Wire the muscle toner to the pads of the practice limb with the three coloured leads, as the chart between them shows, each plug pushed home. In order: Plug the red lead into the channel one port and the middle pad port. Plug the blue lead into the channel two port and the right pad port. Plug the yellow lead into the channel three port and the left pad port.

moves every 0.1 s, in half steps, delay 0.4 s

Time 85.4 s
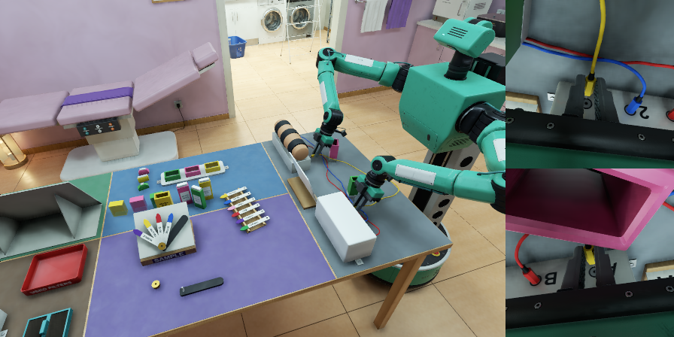C540 R571720536467594491526500403013e594628626 L595720443467594491527500404013e666637378

R492498499 L490496498
R490498498 L490498498
R490500498 L490498498
R490500498 L490498498
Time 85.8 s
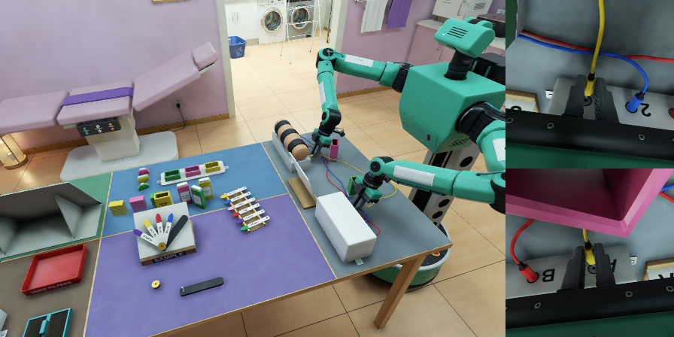C540 R569720536467594491526500403013e594629625 L593721442467594491527500404013e665637379

R488498498 L486498497
R486498497 L484498497
R485500495 L484498497
R485498495 L482498497
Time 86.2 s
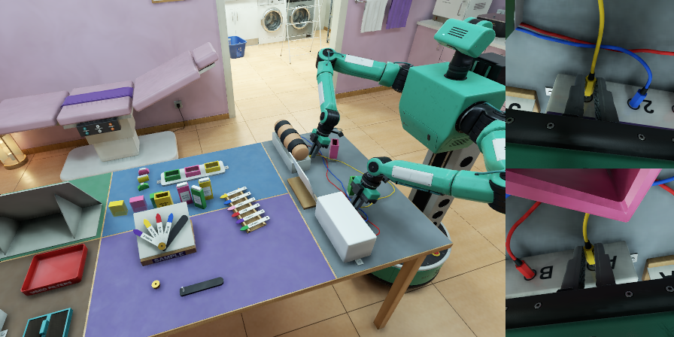C540 R566720535467594492526500403013e594629624 L591720441468594491527500404013e664637379

R481498494 L481498494
R479500494 L479500494
R482500497 L484498497
L486498497
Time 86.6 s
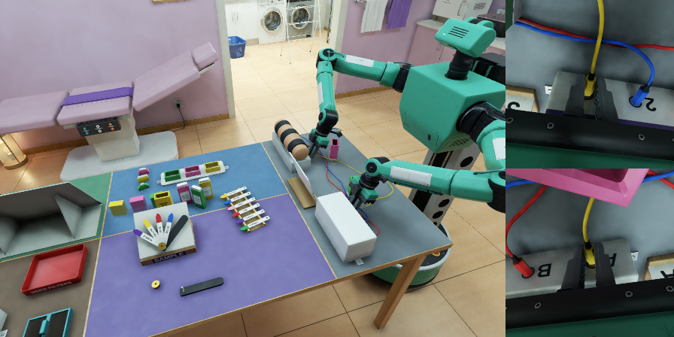C540 R565720535468594492526501403013e594629623 L590720441469594491527500404013e664637380

R492498499 L490498498
R496498499 L494498499
R502498500497500504500 L500498500
R504498501 L502498500e502494498
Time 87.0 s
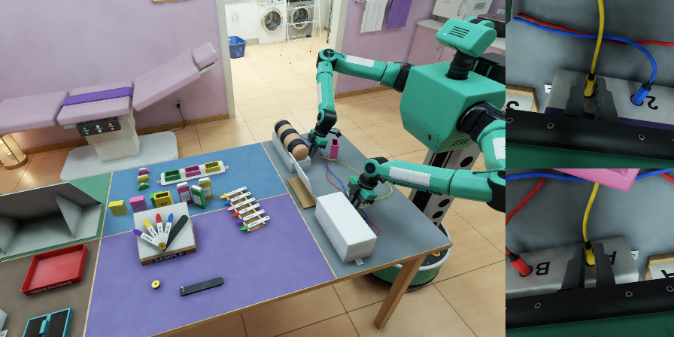C540 R564720535469595492526501403013e593629623 L589720440469595491527500404013e663637380

hold
hold
hold
R504498501500500502519 L502498502500500502519
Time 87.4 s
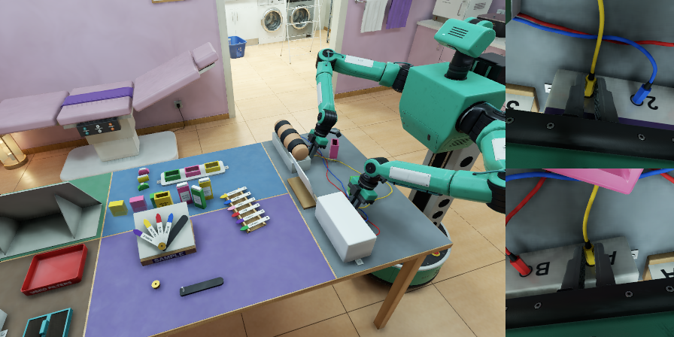C540 R564720535468594491526500403013e593629624 L589720440468594491527500404013e664636380

hold
R502498502500500500500
hold
R506490503 L506490501
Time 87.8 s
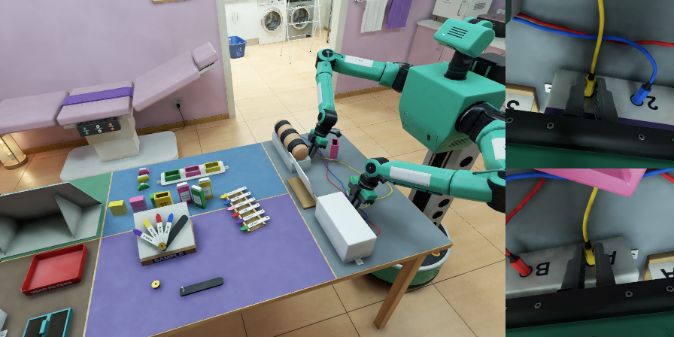C540 R564720535467594491526500403027e593629624 L589720440467594491527500404014e664636380

R515470505 L515472505
R529446507 L529446507
R543422512e519456520 L543420510
R554404514500500500508e526444525 L554406514500500500508
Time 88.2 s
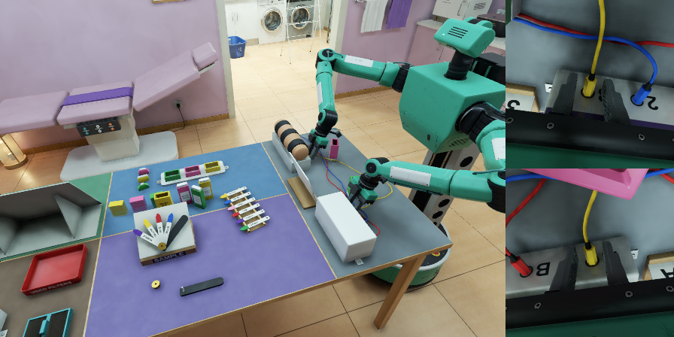C540 R564720535467594491526500403032e594629624 L589720441467594491527500404032e664636380

R560396515e531444532 L560398515
R560400515500500500510e531448528 L560400515498500498510
R558406517e532452526 L556406515
R552420514500500498503e529460522 L550420514498500500503
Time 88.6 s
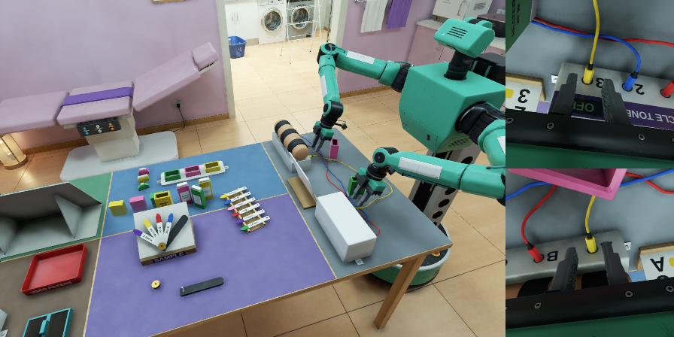C540 R573704537467594491526500403037e598620629 L597705443466594491527501404037e671630377

R539440509 L539442511
R523464506 L525464507
R509484504 L509484504
L502494502
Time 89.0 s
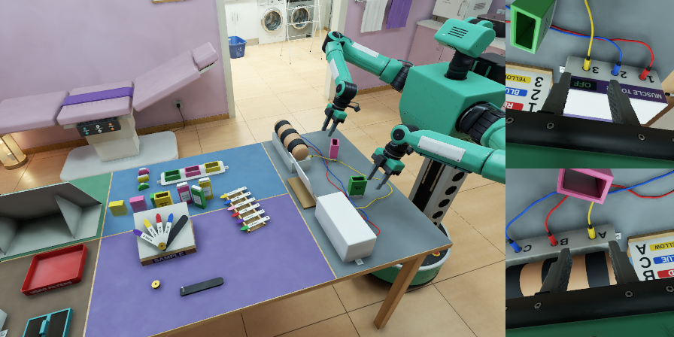C540 R583687540466594491526500403050e603612634 L607687446467594491527500404050e677624375

hold
hold
hold
hold
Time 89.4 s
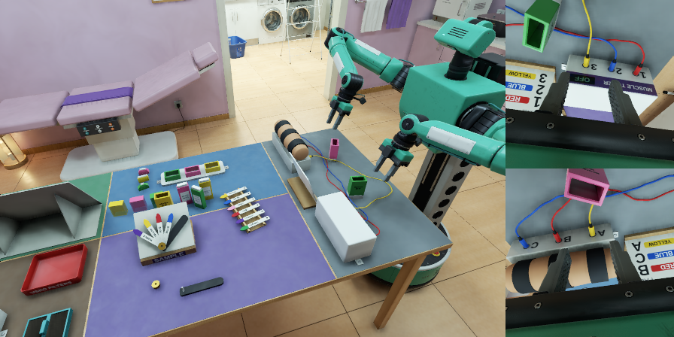C540 R587680541467594491526500403050e607607637 L612680447467594491527500404050e680621375

hold
hold
hold
hold
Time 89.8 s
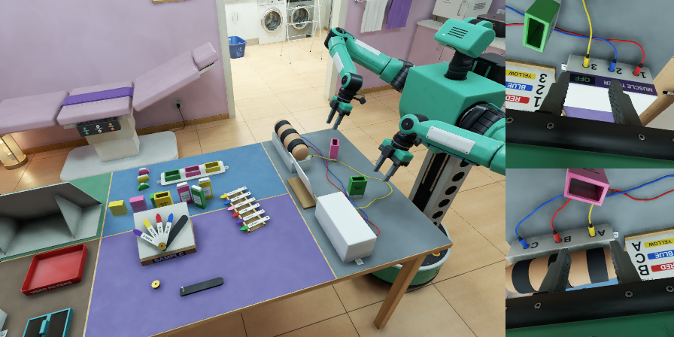C540 R587680541467594491526500403050e607607637 L612680447467594491527500404050e680621375

hold
hold
hold
hold
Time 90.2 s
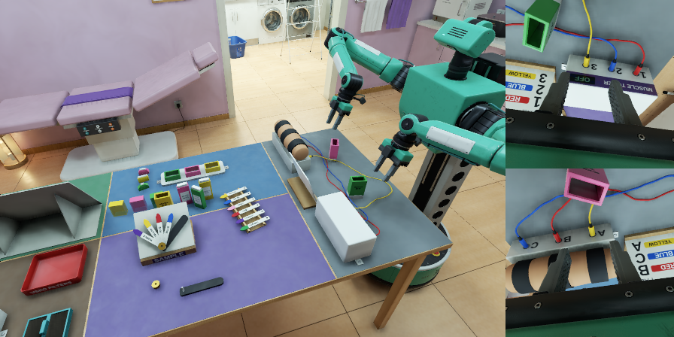C540 R587680541467594491526500403050e607607637 L612680447467594491527500404050e680621375

done
